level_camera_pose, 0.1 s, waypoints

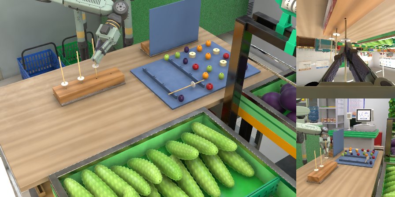R -225 789 1305, -40 50 -77, 89 0 -46, 3. Base. Camera 934, -1 61 79, 100 1 0
R444697576460550423589500454003 B500500500

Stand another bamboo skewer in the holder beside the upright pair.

R443699576460550423589500454000
